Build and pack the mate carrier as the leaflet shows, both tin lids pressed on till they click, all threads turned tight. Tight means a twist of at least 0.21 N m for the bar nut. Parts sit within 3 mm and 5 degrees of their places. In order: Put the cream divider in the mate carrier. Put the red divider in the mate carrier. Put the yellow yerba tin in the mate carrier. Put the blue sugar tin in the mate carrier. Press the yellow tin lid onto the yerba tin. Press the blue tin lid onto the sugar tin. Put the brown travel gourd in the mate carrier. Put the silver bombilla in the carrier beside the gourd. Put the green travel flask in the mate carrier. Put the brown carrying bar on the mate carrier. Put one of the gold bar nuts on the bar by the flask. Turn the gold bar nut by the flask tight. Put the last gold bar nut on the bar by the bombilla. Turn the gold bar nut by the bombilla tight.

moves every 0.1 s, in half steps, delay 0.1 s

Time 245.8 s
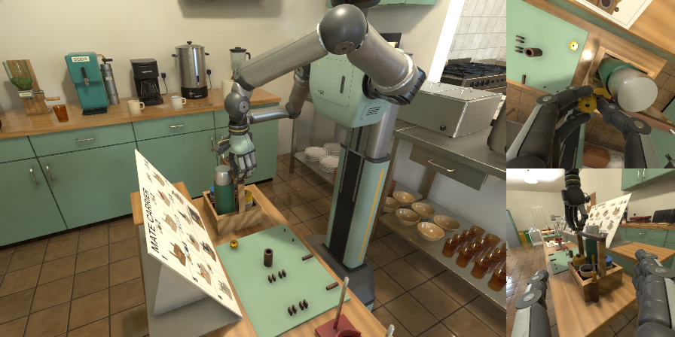C529 R484623522493503400400500507126t500425645i523574647m500574647r477574647e557611626 L491612448501600500445501584023t500517644i523493643m500476647r477493643e552505420

L501498494500600502500t500489496i500497501r500497501e499508494
L501498494500602502500t500490496e500506496
L500498496500602502500i500498501m500518495r500498501
L500498496500596502500m500517495
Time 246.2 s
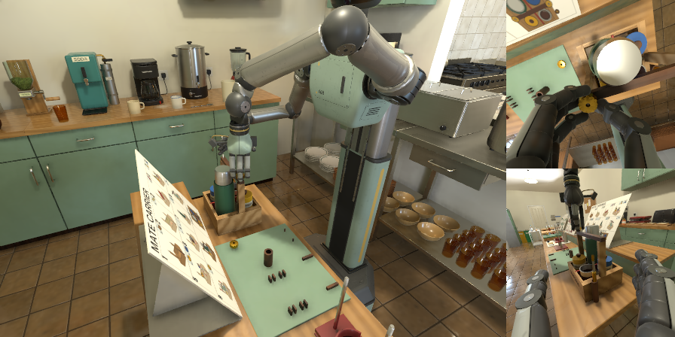C529 R484623522493503400400500507126t500425645i523574647m500574647r477574647e557611626 L492612447501600500518500598023t500518645i523490644m500477647r477491644e553504419

L498498498500560502500i500499500
Lt500488495
Lt500487495
hold
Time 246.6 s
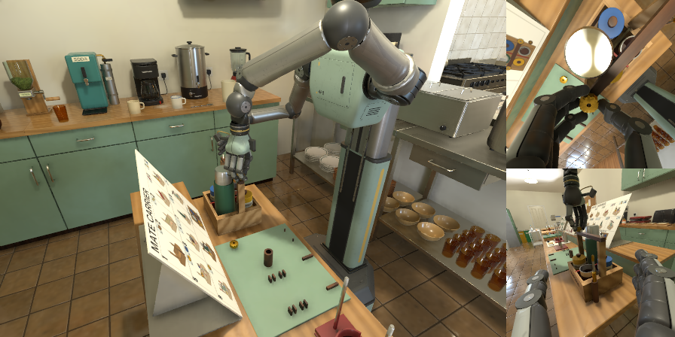C529 R484623522493503400400500507126t500425645i523574647m500574647r477574647e557611626 L492612447500600500552500585023t500519645i523489644m500478647r477490644e553503421

Lt500486495i500501500r500501500
hold
Lt500489496m500513496
L496498496t500496499i500499500m500504499r500499500
L495498494500498500500t500501500m500499500
L495498494500494500500i500498500r500498500
L496498496500490502500t500500499i500498500r500498500
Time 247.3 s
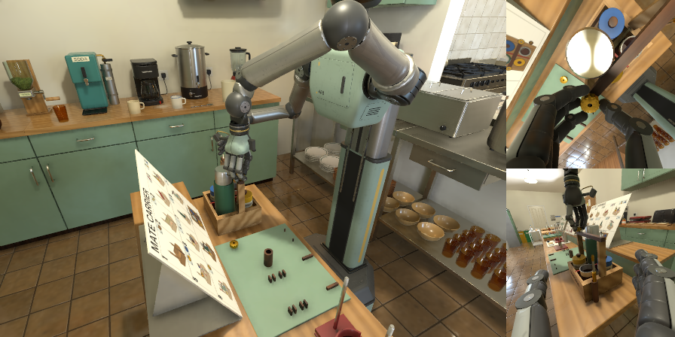C529 R484623522493503400400500507126t500425645i523574647m500574647r477574647e557611626 L491612447501600500551500586027t500522645i523489644m500477647r477489644e553503421

L500498498500480502500i500498500m500498500r500498500
L504498498500464500500t500501499i500496500m500496500r500496500
L504500498500434500500t500505499i500490501m500494500r500490501
L502500498500408500500t500506500i500489502r500489502
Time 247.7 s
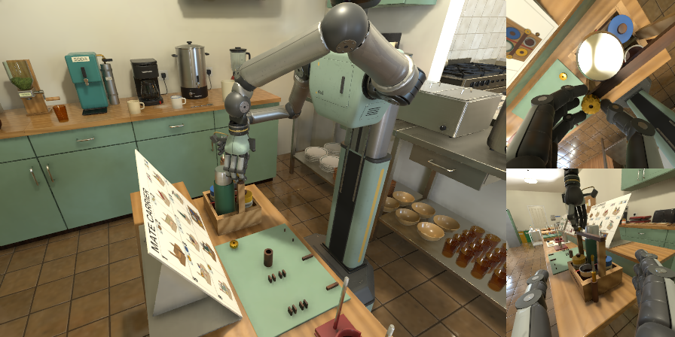C529 R484623522493503400400500507126t500425645i523574647m500574647r477574647e557611626 L491612446500600500525500597033t500524645i523484644m500474647r477485644e553505419

L504498500500396500500i500491502m500499500r500491502
L504498500500396500500t500502500m500502499r500494501
L504498500500396500500i500497500
L504498500500398500500i500498500
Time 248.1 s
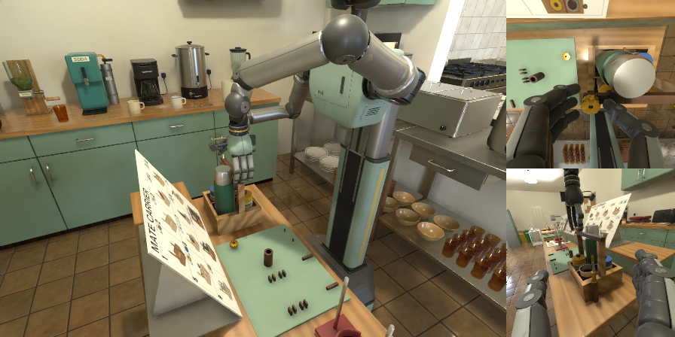C529 R484623522493503400400500507126t500425645i523574647m500574647r477574647e557611626 L491612446500600500449500586037t500528645i523475646m500473647r477475646e553511415

L504500502500396500500m500501500e495520492
L502500500500396500500
L502500500500394500500
L504498500500396500500e498510498
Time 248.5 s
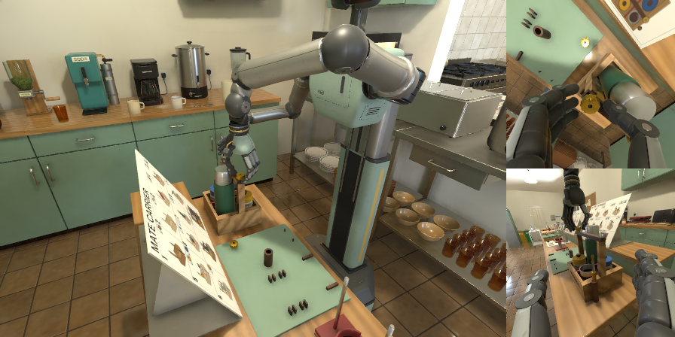C529 R484623522493503400400500507126t500425645i523574647m500574647r477574647e557611626 L491612446500600500403500525036t500528645i523474646m500474647r477475646e552516412

L504498500500396500500e498500502
L502498502500394500500
L502500502500396500500e496500504
L502500500500396500500
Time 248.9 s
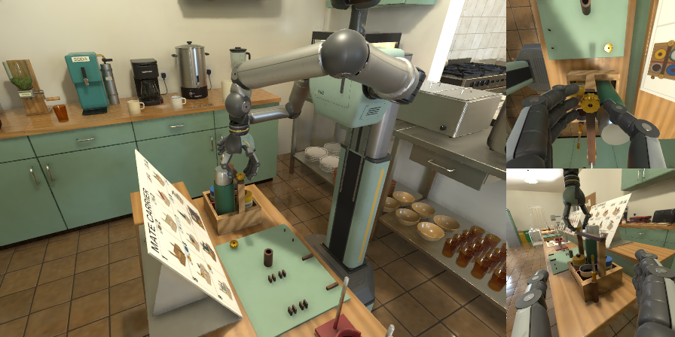C529 R484623522493503400400500507126t500425645i523574647m500574647r477574647e557611626 L491612447500600500414500449036t500528645i523474646m500474647r477475646e552516412

L502496500500396500500e498496504
L504498500500394500500
L502498500500394500500e498500502
L502500498500404500500e498496504
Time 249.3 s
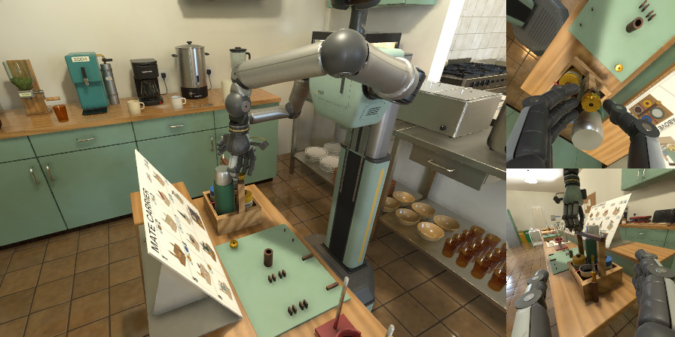C529 R484623522493503400400500507126t500425645i523574647m500574647r477574647e557611626 L491612447500600500475500403036t500528645i523474646m500474647r477475646e552516412

L502498500500440500500
L504498500500478500500
hold
hold
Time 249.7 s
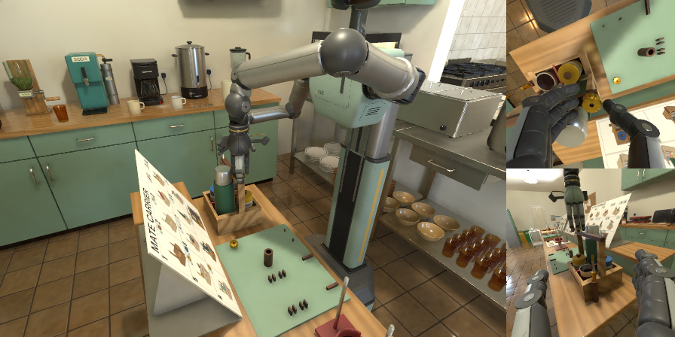C529 R484623522493503400400500507126t500425645i523574647m500574647r477574647e557611626 L491612447500600500501500400036t500528645i523474646m500474647r477474646e552516413

Lr500499500
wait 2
Lt500497500i500503500m500503500r500503500
L502498498500502500500t500494500i500506500m500507500r500507500
L502498498500506500500t500490500i500509500m500510500r500510500
L504500500500512500500t500493500i500504500m500505500r500504500
L504500498500530500500t500501500i500504500m500500499r500504500
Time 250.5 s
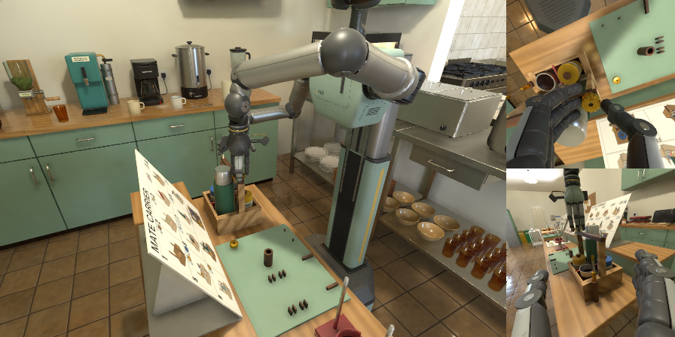C529 R484623522493503400400500507126t500425645i523574647m500574647r477574647e557611626 L491612447500600499498499400026t500523645i523481646m500479647r477481646e552516413

L504500498500550500500t500495499i500501500m500504499
L502500498500574500500t500484494i500507498m500511497r500507498
L502498498502592500500t500474488i500512496m500517495r500512496e499478512
L502498498502600500500t500479490i500509496m500515495r500509496
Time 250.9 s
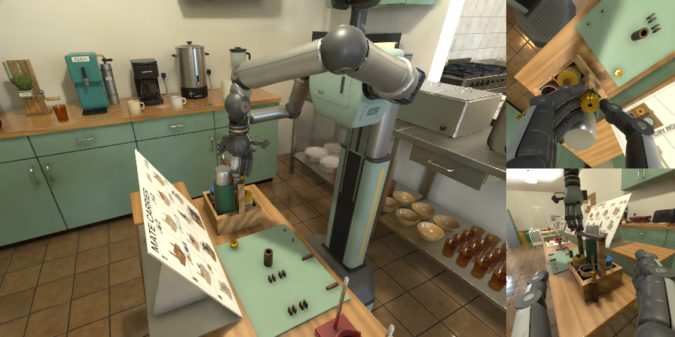C529 R484623522493503400400500507126t500425645i523574647m500574647r477574647e557611626 L491612446501600499456500410023t500519644i523486645m500479647r477486645e552513414

L502498500500604502500t500481492i500506498m500518494r500506498
L502496500500604502500m500520493
L504496502500602502500t500482492i500502500m500522493r500502500e498474522
L504498500498602502500t500483493m500521493r500501500
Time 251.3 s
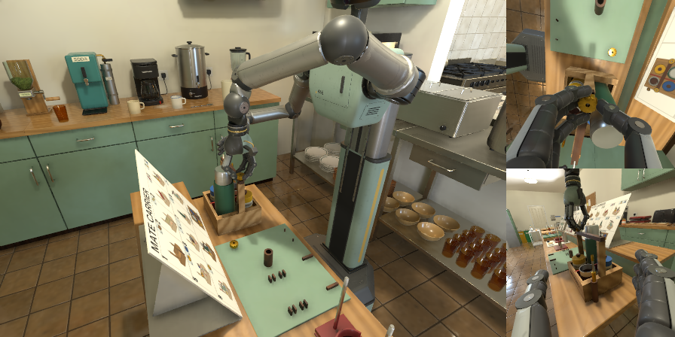C529 R484623522493503400400500507126t500425645i523574647m500574647r477574647e557611626 L490612446501600501406501466022t500516643i523493643m500477647r477494643e552507417

L504498500498602502500t500485494i500500501m500519495r500500501e499488510
L504496500500602500500t500486495i500499501m500517495r500498501e498500502
L504498498500604500500t500488495i500498501e498504498
L504498498500602502500t500490496i500497501m500516496r500497501
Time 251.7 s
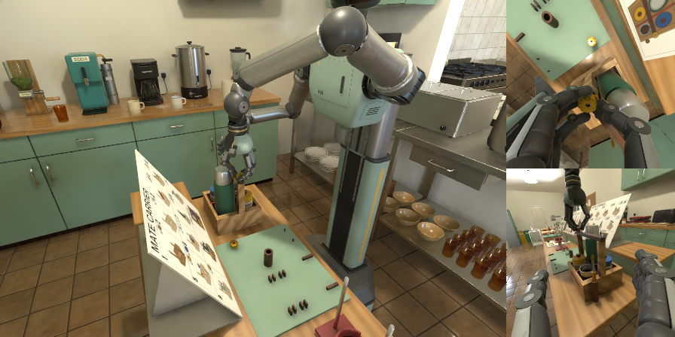C529 R484623522493503400400500507126t500425645i523574647m500574647r477574647e557611626 L490612447501600500409501540022t500516644i523493643m500477648r477493643e552506419

L504498498500602502500t500491497i500497501m500515496r500497501e500500500
L504498496500604502500t500492497i500497501
L502498496500602502500t500492497m500515496r500498501e500504498
L502498496500602502500t500492497
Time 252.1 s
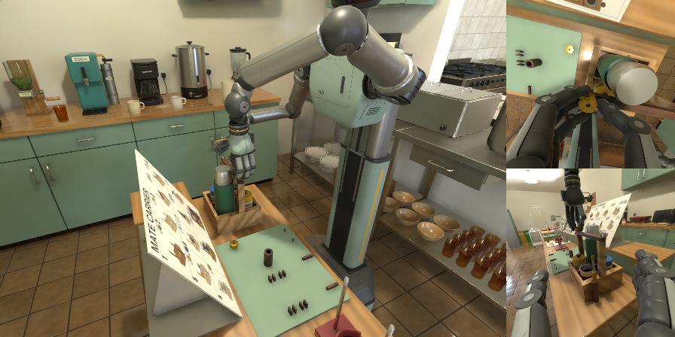C529 R484623522493503400400500507126t500425645i523574647m500574647r477574647e557611626 L491612447501600500453501588022t500517645i523490644m500477648r477491644e552505419

L500498496500600502500e500502498
L500498498500602502500i500499500r500499500
L500498498502594502500m500513496
L500498498500562500500
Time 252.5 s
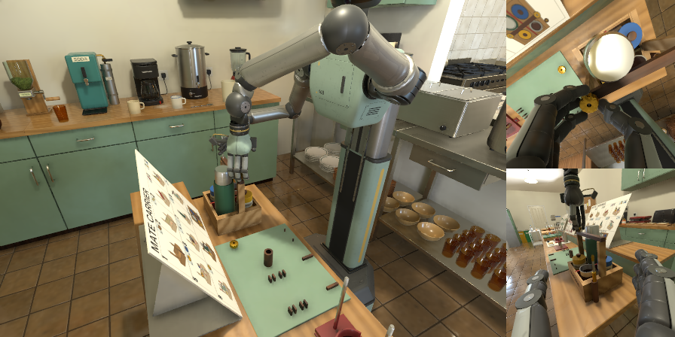C529 R484623522493503400400500507126t500425645i523574647m500574647r477574647e557611626 L492612447501600500536500593023t500519645i523489645m500478647r477489645e553503420

L500498500500522500500t500490496
Lt500489496m500513496r500501500
Lt500488496i500501500m500514496
hold
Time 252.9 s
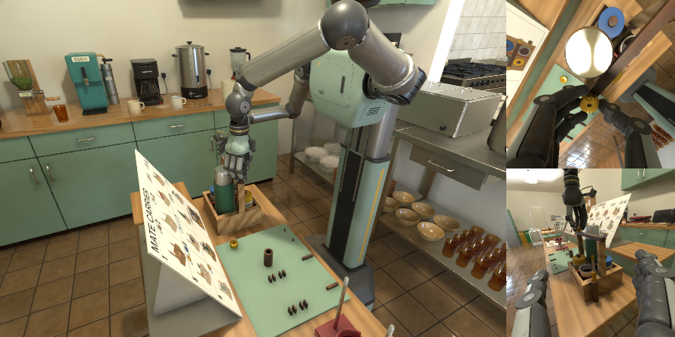C529 R484623522493503400400500507126t500425645i523574647m500574647r477574647e557611626 L492612447501600500552500585023t500519645i523489645m500479647r477489645e553503421

hold
L498498498t500494498m500507498
L496498496500498502500t500501500i500499500m500501500
L496498496500494502500m500499500r500499500
L498498498500490502500i500498500r500498500
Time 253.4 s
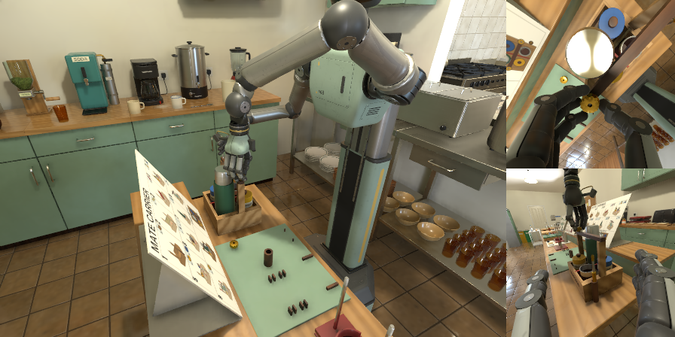C529 R484623522493503400400500507126t500425645i523574647m500574647r477574647e557611626 L491612447501600500551500586025t500522645i523489644m500478648r477490645e553503421

L500500498500480500500t500499499i500498500m500498500
L502500498500464500500t500500499i500498500m500498500r500498500
L502498498500434500500t500503499i500494500m500495499r500494500
L502498498500406500500t500507499i500489501m500494499r500488501
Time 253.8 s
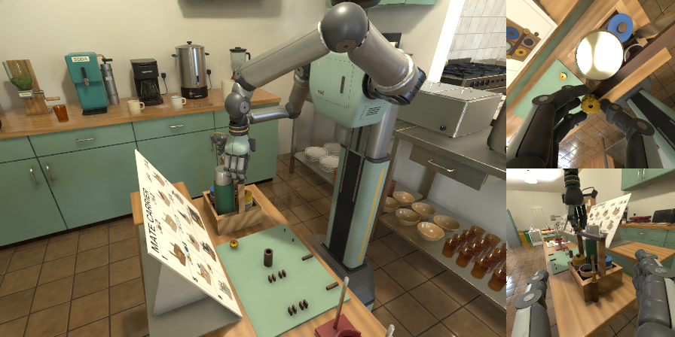C529 R484623522493503400400500507126t500425645i523574647m500574647r477574647e557611626 L491612446501600500533500594029t500523645i523487644m500476648r477488645e553504420

L502498498500396500500t500507500i500489502m500497500r500488502
L504500500500396500500t500504500
L506500501500394500500t500501500i500496501m500501500
L504498502500396500500t500499500r500498500
